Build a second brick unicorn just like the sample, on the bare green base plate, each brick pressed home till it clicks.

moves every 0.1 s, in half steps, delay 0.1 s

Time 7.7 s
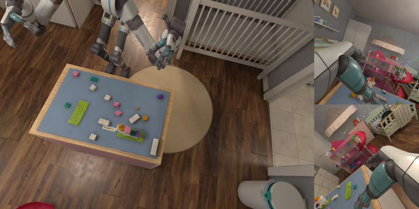C566 R344687430570538439431513429119t521486652i530630654m506630655e290762528 L521671395427543447464541583119t521513652i530370654m506370654e536769477

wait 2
R500502500 L500502500
Re503498510 Le494498505
Re505496514 Le491496507
Re508494517 Le489494509
Re508496519 Le487496509
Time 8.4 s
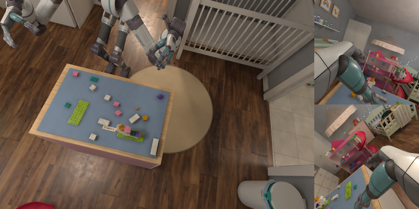C566 R344687430570538439431513429119t521486652i530630654m506630655e291762530 L521671395427544447464541583119t521513652i530370654m506370654e535768479

Re508494523 Le483494512
Re511492527 Le481494514
R498502500e511490531 Le479492514
Re513490533 Le477490516
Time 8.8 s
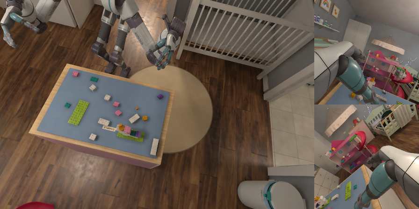C566 R344687430570538439431513429119t521486652i530630654m506630655e293760535 L521671395427543447464541583119t521513652i530370654m506370654e531767481

R500504500e513488535 Le476488518
Re516484537 Le474488521
Re516482539 Le472486521
Re518482538 Le470484521
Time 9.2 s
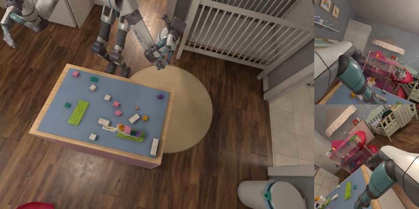C566 R344687430570538439431513429119t521486652i530630654m506630655e295757542 L522671395427543447463541583119t521513652i530370654m506370654e526764485

Re518480538 Le470484521
R500502498e518478538 Le470484521
Re518478538 L500502500e470482521
R500502500e518476538 Le470480523
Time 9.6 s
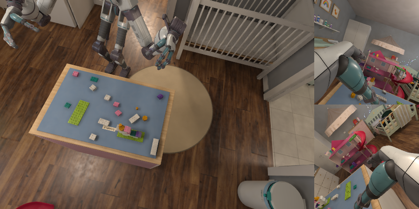C566 R343687430570538439431513429119t521486652i530630654m506630655e299753550 L521672395427543447464541583119t521513652i530370654m506370654e520761489

Re518474538 Le470478523
Re518472538 Le470476521
Re518472538 Le468476521
Re520470538 Le468474521
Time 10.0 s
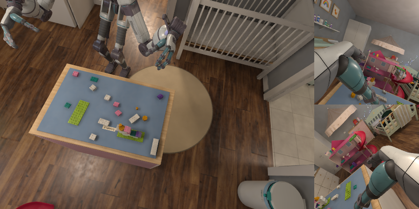C566 R344687430570538439431513429119t521486652i530630654m506630655e302747558 L522672395427544447464541583119t521513652i530370654m506370654e513756493

Re520468538 Le468472523
Re520466538 L500500500e466470523
Re520464538 Le466468521
Re518462536 Le464466522
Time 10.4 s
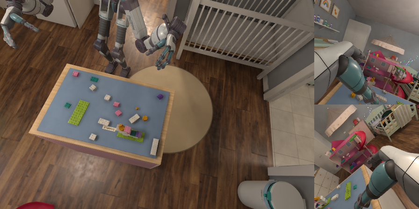C566 R344687430570538439431513429119t521486652i530630654m506630655e306740566 L521672395427543447464541584119t521513652i530370654m506370654e506750497

Re518460536 L500500500e464466522
R500500500e515462533 Le468468519
Re514468525 L500498500e475472516
R500500500e512476517 Le481478512
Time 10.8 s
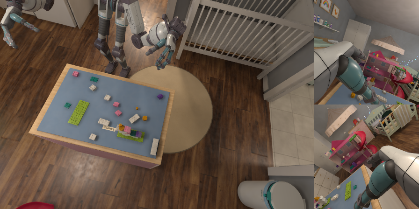C566 R343687430570538439431513429119t521486652i530630654m506630655e309734571 L521672395427543447464541583119t521513652i530370654m506370654e501745500

Re507480511 Le485482510
R500496498 L500498500
Re503488506 Le492490505
hold
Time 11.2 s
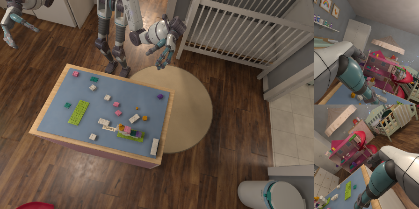C566 R343687430570538439431513429119t521486652i530630654m506630655e310730575 L522672395427544447464541584119t521513652i530370654m506370654e497741503

hold
hold
R500496500
hold
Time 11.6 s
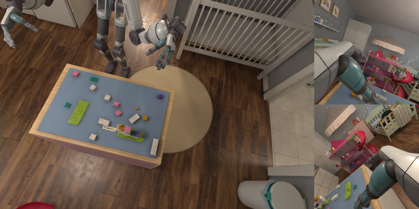C566 R344687430570538439431513429119t521486652i530630654m506630655e311729575 L521672395427544447464541584119t521513652i530370654m506370654e497741503

hold
hold
B500501500
B500503500
B500506500
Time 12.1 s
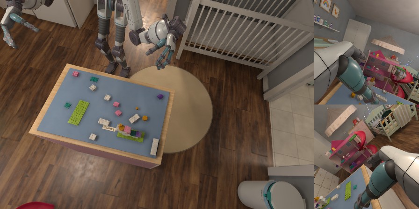C566 R344687430570538439431513429119t521486652i530630654m506630655e311729575 L522671395427544447464541584119t521513652i530370654m506370654e497741503

B499509500
B499511500
B499513500
L500498500 B499515500
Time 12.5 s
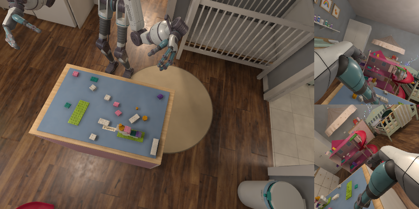C566 R348687428570538439431513429119t521486652i530630654m506630655e315729573 L526671393427544447464541584119t521513652i530370654m506370654e501741501

B499517500
B499519500
B499522500
B498524500
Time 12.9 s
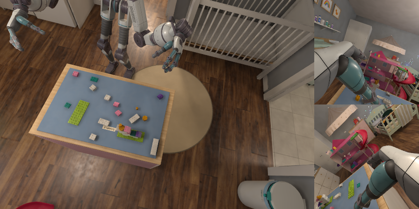C566 R355687425570538439431513429119t521486652i530630654m506630655e322729571 L533671390427544447464541584119t521513652i530370654m506370654e508741498

B498526500
B498527500
B499529500
B498531500
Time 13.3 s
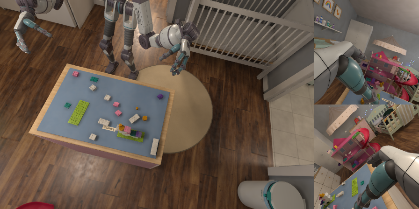C566 R365687421570538439431513429119t521486652i530630654m506630655e332729566 L543671386427544447464541584119t521513652i530370654m506370654e518741494

B498533500
B498534500
B498536500
B498537500
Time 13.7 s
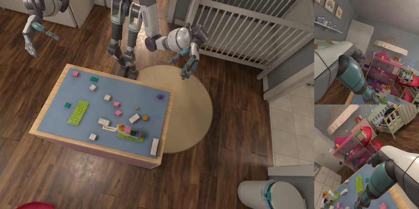C566 R378687416570538439431513429119t521486652i530630654m506630655e345729561 L556671381427544447464541584119t521513652i530370654m506370654e531741489

B497538500
B497539500
B497540500
B498541500
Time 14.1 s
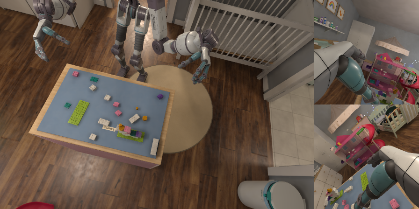C566 R391687411570538439431513429119t521486652i530630654m506630655e356729557 L569671376427544447464541584119t521513652i530370654m506370654e542741484

B498542500
B498543499
B497543499
B497543500
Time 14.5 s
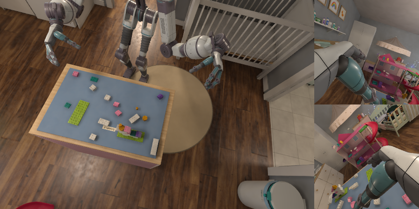C566 R408687403570538439431513429119t521486652i530630654m506630655e376729549 L586671368427544447464541584119t521513652i530370654m506370654e562741476

B497543500
B497543500
B497543500
B498543500
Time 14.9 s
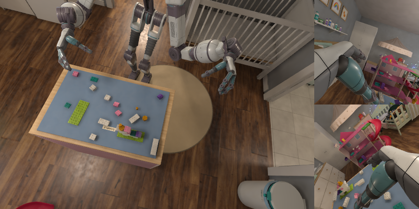C566 R425687397570538439431513429119t521486652i530630654m506630655e392729542 L603671361427544447464541584119t521513652i530370654m506370654e578741469

B498543500
B497543500
B497542500
B497541500
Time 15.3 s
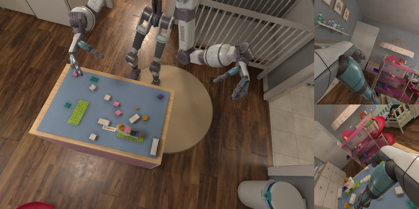C566 R441687390570538439431513429119t521486652i530630654m506630655e408729535 L619671355427544447464541584119t521513652i530370654m506370654e595741463

B498540500
B498539500
B498538500
B497537500
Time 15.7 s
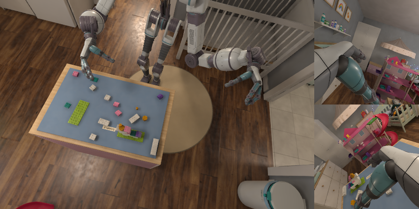C566 R456687384570538439431513429119t521486652i530630654m506630655e423729529 L634671348427544447464541584119t521513652i530370654m506370654e609741456

B497535500
B498534500
B498532500
B498531500
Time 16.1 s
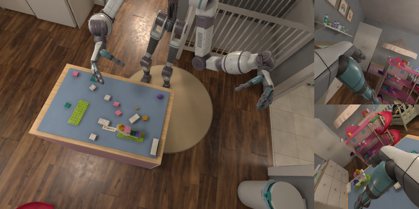C566 R469687379570538439431513429119t521486652i530630654m506630655e436729524 L647671343427544447464541584119t521513652i530370654m506370654e622741451

B498529500
B499528500
B499525500
B499523500
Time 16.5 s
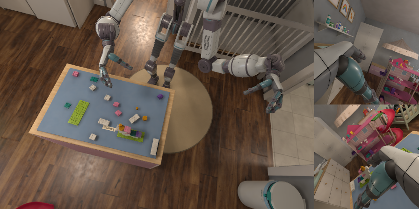C566 R478687375570538439431513429119t521486652i530630654m506630655e444729521 L656671339427544447464541584119t521513652i530370654m506370654e631741448

B498521500
B498520500
B499517500
B499515500
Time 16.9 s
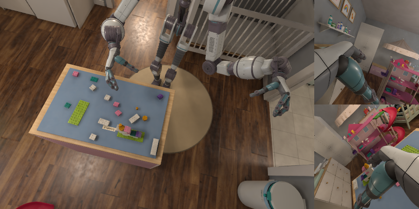C566 R486687371570538439431513429119t521486652i530630654m506630655e453729517 L664671336427544447464541584119t521513652i530370654m506370654e639741444

B499512500
B500510500
B500508500
B500506500
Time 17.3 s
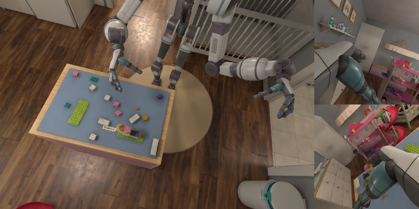C566 R491687369570538439431513429119t521486652i530630654m506630655e458729515 L669671334427544447464541584119t521513652i530370654m506370654e644741442

hold
hold
hold
hold
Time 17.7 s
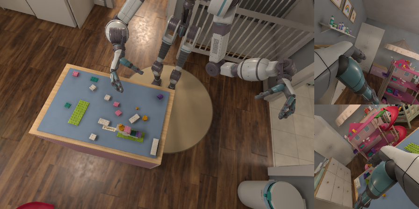C566 R492687369570538439431513429119t521486652i530630654m506630655e459729514 L670671334427544447464541584119t521513652i530370654m506370654e645741442

Ri499500500m500494500
Ri496500500m500465495
Ri494500499m501435470
Ri493500499m502439449
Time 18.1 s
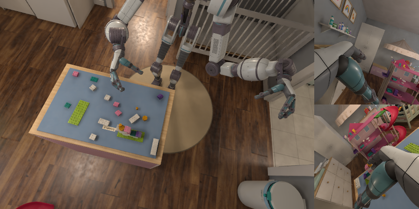C566 R492687369570538439431513429110t521486652i527629654m506604652e459729515 L669671334427544447464541584119t521513652i530370654m506370654e645741442

Rm503466449
Rm502490470
Rm501498490
Rm500499497
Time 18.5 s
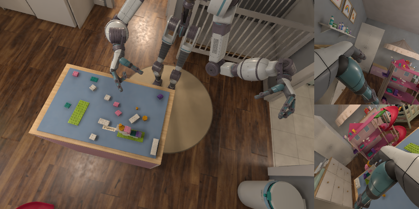C566 R492687369570538439431513429085t521486652i521629653m509555595e459729515 L669671334427544447464541584119t521513652i530370654m506370654e645741442

Ri500497501
R490508501500498502500t500504501i500489502
R474522503502494504500t500507502i500486502
R452540503503488508500t500509501i500487501
R432554505503484512500t500510500i500490500
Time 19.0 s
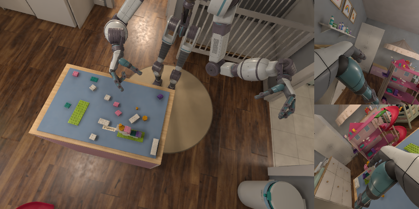C566 R489690369571540441433512427074t522491653i521617655m508554593e454726518 L670671334427544447464541584119t521513652i530370654m506370654e645741442

R420566506503482514500t500511500i500490500
R418568506505480514500t500510500i500490500
R420568506503480514500t500510500i500489500
R422568506504480516500t500511500i500495500
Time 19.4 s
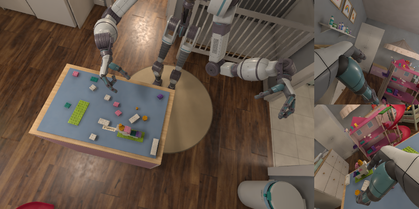C566 R473703371574548452442508419053t522505654i522603655m508554593e442716525 L669671334427544447464541584119t521513652i530370654m506370654e645741442

R422572508504480516500t500510500i500496500
R422568506501480514500t500510500i500496500
R424570505501480514500t500502500i500494500m500500499
R426572505501480514500t501513499i502482498m500500496
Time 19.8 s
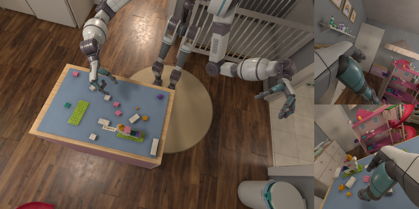C566 R458717372574556463454504412037t522517653i522597655m508554593e436710527 L669671334427544447464541584119t521513652i530370654m506370654e645741442

R432566505501482514500t500501500i499500500m500501500
R444558505501486512500t499501500i499503500m500500501
R462546504501490510500i499508500
R476534502501494506500i500503500
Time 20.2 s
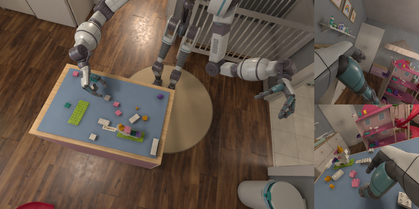C566 R446729373573562472463501407032t522521653i522592655m508555592e435709524 L669671334427544447464541584119t521513652i530370654m506370654e645741442

R488520501500496504500
R496510500
hold
hold
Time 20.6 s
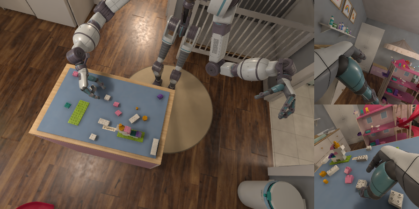C566 R442734374572564474466500406034t521521653i522595655m508554593e435710523 L669671334427544447464541584119t521513652i530370654m506370654e645741442

R502502500t501501500
R510512497t500505500i500496500
R521524492498500500500t500506500i500495500
R529534487t500504500i500495500
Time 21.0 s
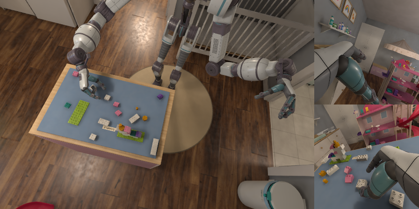C566 R444737373572564474466500406028t521525653i522592655m508554593e437711522 L669671334427544447464541584119t521513652i530370654m506370654e645741442

R531536487498502500500t501507499i501494499m500500499
R527530489t500501500i500499500m500500501
R522522494t500504499i500495499m500500499
R510512497t500498500i500501500m500500501
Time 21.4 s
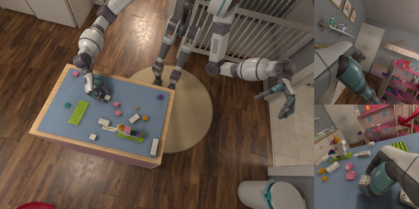C566 R450743371572564473466499406022t522529653i522588654m509554592e440714521 L669671334427544447464541584119t521513652i530370654m506370654e645741442

hold
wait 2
Rt500501500
Rt500504500i500497500
hold
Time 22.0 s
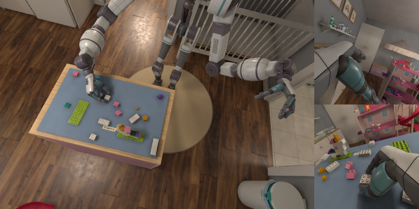C566 R450744371572564473465499406023t522528653i522589654m509554593e440715521 L669671334427544447464541584119t521513652i530370654m506370654e645741442

Rt500504500
Rt500503500i500497500
Rt499503500
Rt499503500
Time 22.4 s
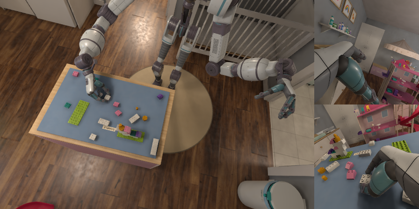C566 R450744371572564473465499406017t522533653i523585654m509554593e440715521 L669671334427544447464541584119t521513652i530370654m506370654e645741442

Rt500503500i500497500
Rt500503500
Rt500501500i500499500
Rt501505499i501496499m500500497
Rt501509498i501491498m500499496
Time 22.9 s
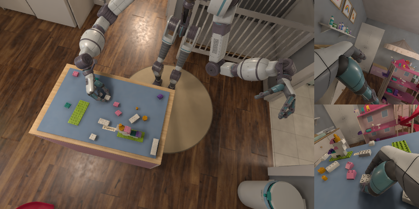C566 R450744371572564473465499406014t521535653i523584654m509554592e440715521 L669671334427544447464541584119t521513652i530370654m506370654e645741442

Rt501510497i501491498m500499496
Rt501511498i501490498m500500496
Rm500500496
Rm500500496
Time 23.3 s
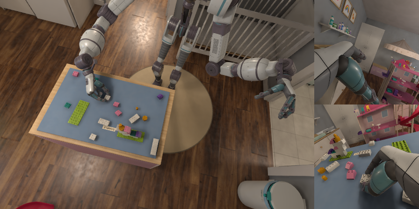C566 R450744371572564473465499406012t522536653i523583654m509554587e440715521 L669671334427544447464541584119t521513652i530370654m506370654e645741442

Rm500500496
R500492500
R498480498m500500496
R489464495
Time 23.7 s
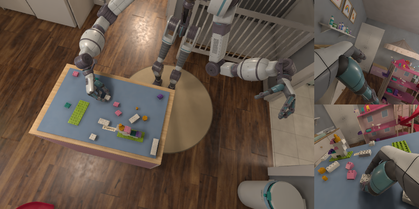C566 R450742371572564473465499406012t522536653i523583654m509554582e440714521 L669671334427544447464541584119t521513652i530370654m506370654e645741442

R475456488500498500500
R449456475m500502498
R426462463500496500500
R411472456
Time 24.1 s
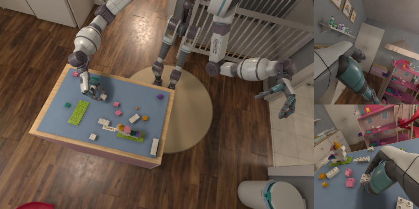C566 R441734366572564474467499406012t522536653i523583654m509555579e436710515 L669671334427544447464541584119t521513652i530370654m506370654e645741442

R407480453502496500500
R407490453
R409498455500498502500
R420508462500498502500
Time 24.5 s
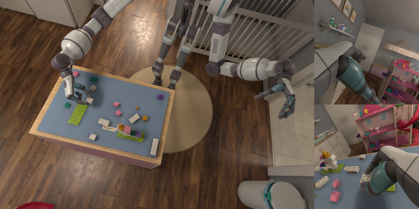C566 R424731358573564476469500405013t522536653i523583654m509556579e435706502 L669671334427544447464541584119t521513652i530370654m506370654e645741442

R437512468
R458518478
R477520488500500502500
R490514497
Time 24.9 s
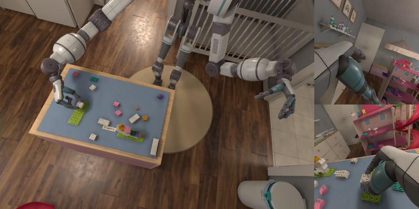C566 R412735352574564477470500404013t522536653i523583654m509556579e435700487 L669671334427544447464541584119t521513652i530370654m506370654e645741442

hold
R500502500
hold
hold
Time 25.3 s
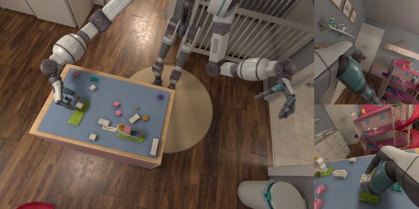C566 R412735352573564477470500404013t522536653i523583654m509556579e435700486 L669671334427544447464541584119t521513652i530370654m506370654e645741442

hold
R498508502
R498516502
R498520502
R498516500
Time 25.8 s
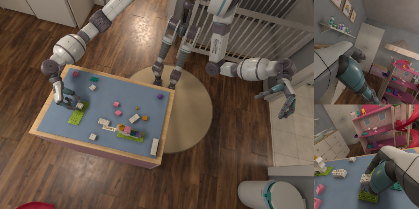C566 R412738352573564477470500404013t522536653i523583654m509556579e436701486 L669671334427544447464541584119t521513652i530370654m506370654e645741442

R498516500500502500500
R498516500
R500514500
R500508500
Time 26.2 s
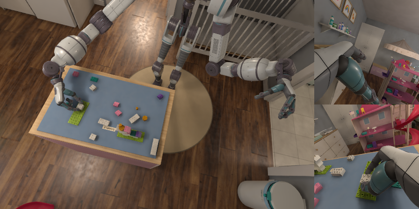C566 R411741352573564477470500405013t522536653i523583654m509556579e436702486 L669671334427544447464541584119t521513652i530370654m506370654e645741442

R500508500
R500508500t500509497
hold
hold
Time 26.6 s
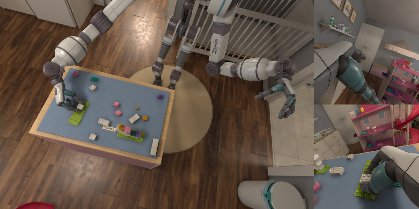C566 R411742352573564476470499405012t522537653i523583654m509556579e437702485 L670671334427544447464541584119t521513652i530370654m506370654e645741442

hold
R500508500t500512497i502486497
R500512500t501522493i504477493m500500501
R502516500t501528491i504472491
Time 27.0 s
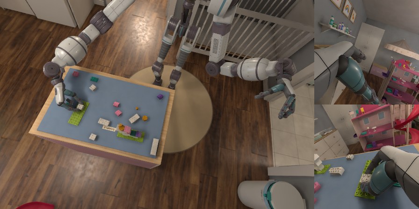C566 R411742352573564476469499405012t522536653i523582654m509556579e437702485 L670671334427544447464541584119t521513652i530370654m506370654e645741442

R502520500i504472490
R502522500t501528490m500500499
R502522500
R502524500
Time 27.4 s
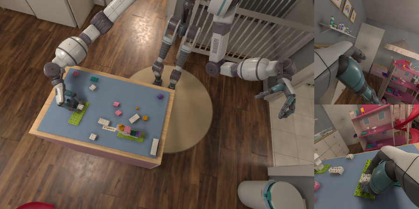C566 R411743352573564476469499405011t523537653i523582654m509556579e438702484 L670671334427544447464541584119t521513652i530370654m506370654e645741442

R502526500
Rt502528490
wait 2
R500512500502500500500t500515496i502486496
R500500500500500500500t499500500i500499500
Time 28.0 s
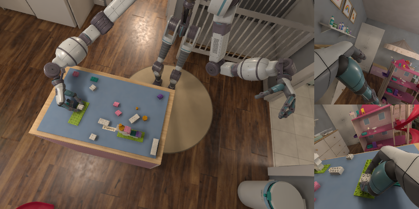C566 R411743352573564476470498405011t524537652i523582654m509556579e438702484 L670671334427544447464541584119t521513652i530370654m506370654e645741442

R500498500t500499500i500501500
hold
Rt500500499
R502498500t500499500i500501500
